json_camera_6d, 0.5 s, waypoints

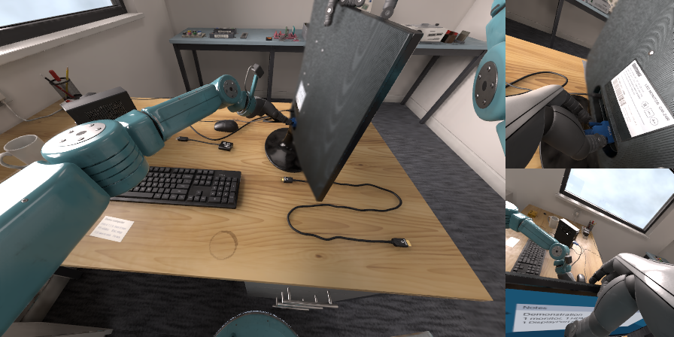R 188 -276 316, -17 77 62, -83 -45 33, 49, tips 15 3 124, 16 91 125, 6 44 74. L 109 -150 537, 87 47 16, -6 42 -91, 8, tips 18 -29 124, 16 -59 125, 6 -45 63. Base. Camera 442, 0 -66 -75
{"right": {"position": [0.188, -0.276, 0.316], "rotation": [-0.530, 0.461, -0.712, -0.831, -0.449, 0.328], "gripper": 0.049, "thumb": [0.015, 0.003, 0.124], "index": [0.016, 0.091, 0.125], "middle": [0.006, 0.044, 0.074]}, "left": {"position": [0.109, -0.150, 0.537], "rotation": [0.493, -0.778, -0.390, -0.058, 0.418, -0.907], "gripper": 0.008, "thumb": [0.018, -0.029, 0.124], "index": [0.016, -0.059, 0.125], "middle": [0.006, -0.045, 0.063]}, "base": [0.000, 0.000, 0.000]}

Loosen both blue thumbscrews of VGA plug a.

{"right": {"position": [0.190, -0.266, 0.331], "rotation": [-0.535, 0.437, -0.723, -0.832, -0.421, 0.361], "gripper": 0.049, "thumb": [0.015, 0.003, 0.124], "index": [0.016, 0.091, 0.125], "middle": [0.006, 0.043, 0.076]}, "left": {"position": [0.110, -0.148, 0.542], "rotation": [0.495, -0.799, -0.340, -0.050, 0.365, -0.930], "gripper": 0.027, "thumb": [0.014, -0.018, 0.125], "index": [0.015, -0.077, 0.125], "middle": [0.006, -0.043, 0.074]}, "base": [0.000, 0.000, 0.000]}
